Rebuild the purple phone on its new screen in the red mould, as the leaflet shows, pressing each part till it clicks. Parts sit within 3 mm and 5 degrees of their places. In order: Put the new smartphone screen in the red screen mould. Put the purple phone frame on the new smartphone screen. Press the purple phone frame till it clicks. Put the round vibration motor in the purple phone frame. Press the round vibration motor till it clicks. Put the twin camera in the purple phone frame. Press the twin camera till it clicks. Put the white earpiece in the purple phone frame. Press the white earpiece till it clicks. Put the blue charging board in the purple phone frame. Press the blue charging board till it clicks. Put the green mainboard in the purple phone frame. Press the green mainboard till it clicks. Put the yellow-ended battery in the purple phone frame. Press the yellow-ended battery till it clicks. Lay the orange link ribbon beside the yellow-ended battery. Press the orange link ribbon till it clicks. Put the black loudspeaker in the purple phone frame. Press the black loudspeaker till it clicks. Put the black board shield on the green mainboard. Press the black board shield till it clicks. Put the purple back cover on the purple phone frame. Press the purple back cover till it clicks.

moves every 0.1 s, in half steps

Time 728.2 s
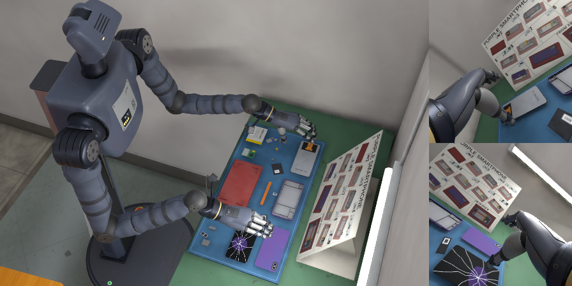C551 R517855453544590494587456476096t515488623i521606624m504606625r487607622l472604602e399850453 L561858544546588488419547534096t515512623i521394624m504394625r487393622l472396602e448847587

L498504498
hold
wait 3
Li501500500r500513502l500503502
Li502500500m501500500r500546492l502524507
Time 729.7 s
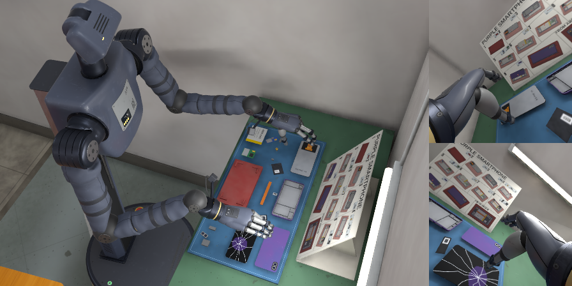C551 R516855453544590494587456476096t515488623i521606624m504606625r487607622l472604602e399850453 L562860543545588489418546534090t515506624i523404626m506400625r490460566l479461560e449847588

L534540495504500516500t500485501i500511500m500512500
L528530496508500527500t500496501i500499500m500501500
L519518495509500535500t500479500i500508500m500510499r500500498l500500498
L516514496510500537500t500497500i500503500m500505500r500499500l500500499
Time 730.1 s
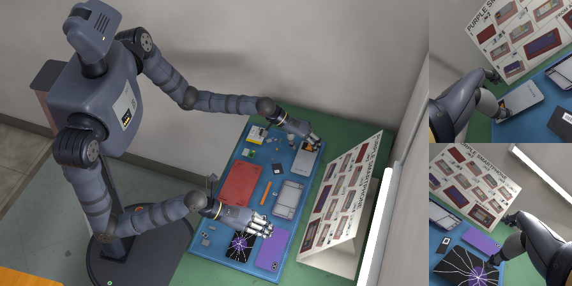C551 R517855453544590494587456476096t515488623i521606624m504606625r487607622l472604602e399850453 L567867543526596494411527536063t515490625i523412626m506411625r490460565l479461559e460842587

L516512496510500537500t501482499i500509500m500510499r500500499l500500499
L517514495507500535500t500506499i500499499m500500501r500500501
L514520496507500529500l500500501e550464486
L508530497505500519500t499510500i500496500e535472501
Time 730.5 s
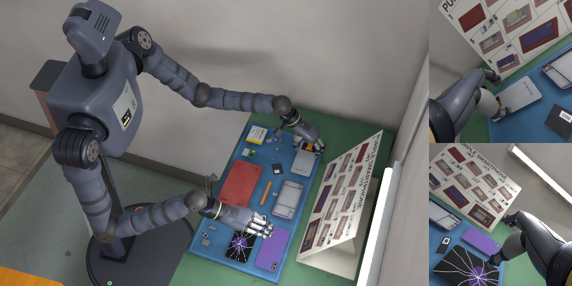C551 R517855453544590494587456476096t515488623i521606624m504606625r487607622l472604602e399850453 L569871542503600499407503537064t515492624i523413625m506413626r490460566l478461559e472834583

L502524500504500510500m500499500e519484507
hold
L500500500
hold
hold
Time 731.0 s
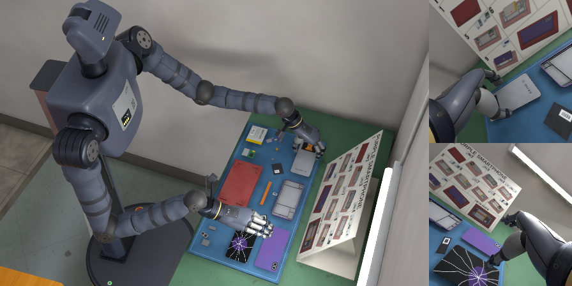C551 R516855453544590494587456476096t515488623i521606624m504606625r487607622l472604602e399850453 L570873542500600500407500537068t515495625i523412626m506412626r490460566l478461560e475832583

L500514500
L500526502
L500528500
L502520500
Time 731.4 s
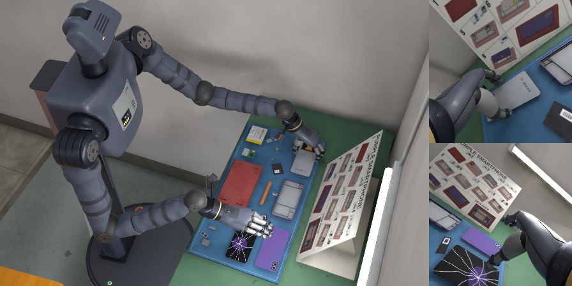C551 R517855453544590494587456476096t515488623i521606624m504606625r487607622l472604602e399850453 L570877542500600500407500537068t515495625i523412626m506412626r490460566l478461560e474832583

hold
L500502500
Lt500497500i500503500m500504500
Lt500496500i500504500m500505500
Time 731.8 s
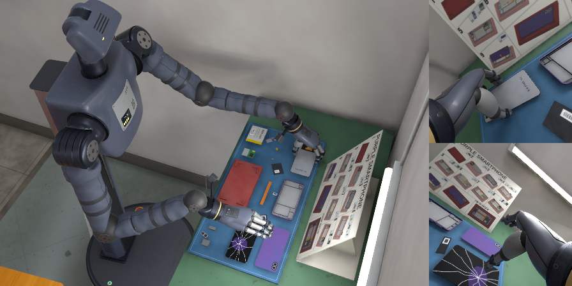C551 R516855453544590494587456476096t515488623i521606624m504606625r487607622l472604602e399850453 L570879542500600500407500537066t515494625i523413626m506414626r490460566l478461560e474833583

Li500504500
Lt500496500i500504500m500499500
Lt500496500i500505500
Lt500496500
Lt500496500i500505500
Lt500496500i500505500
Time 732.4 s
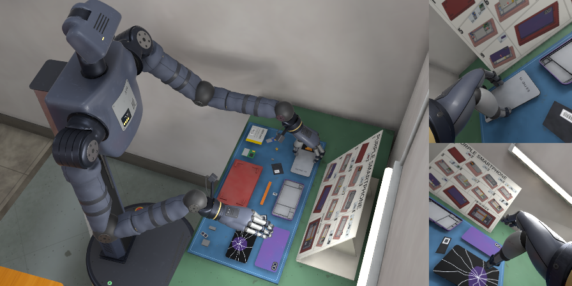C551 R516855453544590494587456476096t515488623i521606624m504606625r487607622l472604602e399850453 L570878542501600500407500537059t515490625i524419626m506413626r490460566l478461560e474833583

Lt500496500i500505500
Lt500496500i500500499
Lt500497500i500501500m500502500
Lt501493499i500504499m500504499r500500498l501500498
Lt501489499i500507500m500506499r500500497
R500500500 Ll501499497
Lr500500497
